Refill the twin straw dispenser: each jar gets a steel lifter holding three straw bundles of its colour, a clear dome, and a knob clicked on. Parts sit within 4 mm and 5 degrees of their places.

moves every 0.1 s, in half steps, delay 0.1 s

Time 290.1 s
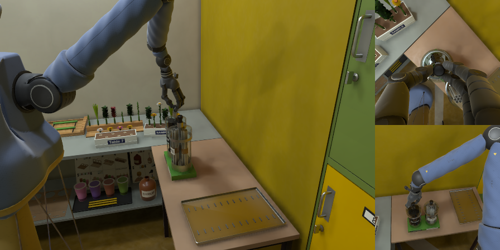C523 R477622612516597519582498443018t500480676i515521677m485520678e477479504

R496500498t500505498i500495499m500495499
Rt500499500i500501500m500501500
Rt500498500i500502500m500502500
Rt500497500i500503500m500503500
Rm500503500
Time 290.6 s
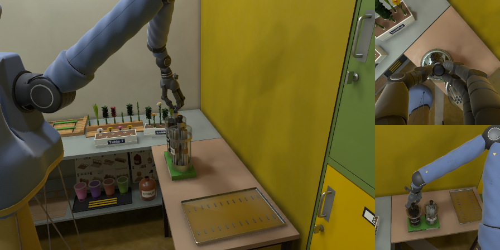C523 R477623612516597519582498443022t500477676i515523678m485522678e477479505

Ri500502500
Rt500499500i500501500m500502500
Rm500499500
R499492498497500502500t500503499i500497499m500496499
R499488498493500504500t500501500i500498500m500498500
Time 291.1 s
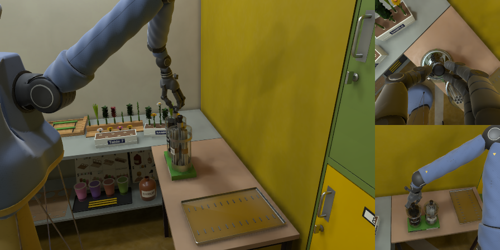C523 R477623612516597519582498443027t500475676i515525678m485525678e477479505

R498484501491500508500t500505499i500496499m500496499
R498482501489500509500t500500501i500499500m500501500
R500482500489500509500t500502499i500498499m500497499
R500482500489500509500t500506499i500495499m500495499
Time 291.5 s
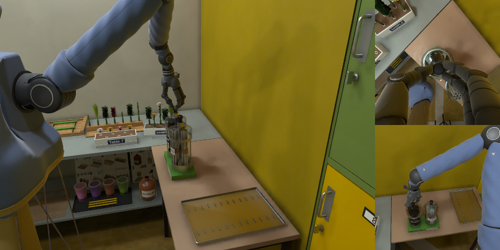C523 R477620612511599513582498443021t500478676i515522677m485521678e476478507

R497484499492500510500t500498501i500501501m500501501
R497484499493500507500
R499490498i500503501
Rm500502500
